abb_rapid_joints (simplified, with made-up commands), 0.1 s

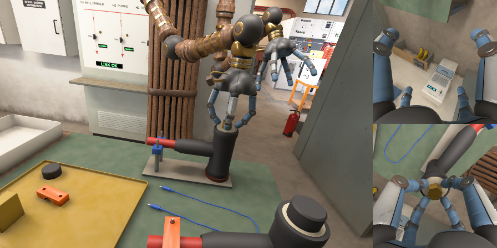R joints -35 38 15 71 -10 -108 -135, 722 69 244, 0 -1 -100, -91 42 -1, 47, tips 0 -34 179, 33 0 179, 0 34 179, -33 0 179. L joints 3 0 12 139 0 -107 20, 561 370 364, 50 13 -85, -68 -54 -49, 195, tips 0 110 179, 110 0 179, 0 -110 179, -110 0 179. Torso joints 653. Camera 1261 -216 497, -88 23 -43, 20 97 10
T_ROB_R: MoveAbsJ [-34.8,37.8,14.9,71.3,-10.0,-107.6,-135.1], v10, fine, tool0;
T_ROB_R: g_MoveTo 47.5;
T_ROB_R: Set_thumb [0.0,-33.6,178.6];
T_ROB_R: Set_index [33.2,-0.3,178.7];
T_ROB_R: Set_middle [0.1,33.5,178.5];
T_ROB_R: Set_ring [-33.1,-0.1,179.1];
T_ROB_L: MoveAbsJ [2.7,0.2,12.4,138.7,0.2,-107.2,20.4], v10, fine, tool0;
T_ROB_L: g_MoveTo 195.4;
T_ROB_L: Set_thumb [0.0,109.8,178.8];
T_ROB_L: Set_index [109.8,0.0,178.8];
T_ROB_L: Set_middle [0.0,-109.8,178.8];
T_ROB_L: Set_ring [-109.8,0.0,178.8];
Set_torso [653.2];

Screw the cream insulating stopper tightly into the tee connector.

T_ROB_R: MoveAbsJ [-34.5,37.8,14.6,71.3,-9.4,-107.9,-144.5], v20, fine, tool0;
T_ROB_R: g_MoveTo 47.6;
T_ROB_R: Set_thumb [0.0,-33.7,178.5];
T_ROB_R: Set_index [33.3,-0.3,178.7];
T_ROB_R: Set_middle [-0.1,33.8,178.6];
T_ROB_R: Set_ring [-33.7,-0.1,179.3];
T_ROB_L: MoveAbsJ [2.7,0.3,12.4,138.7,0.2,-107.4,20.3], v10, fine, tool0;
Set_torso [652.4];
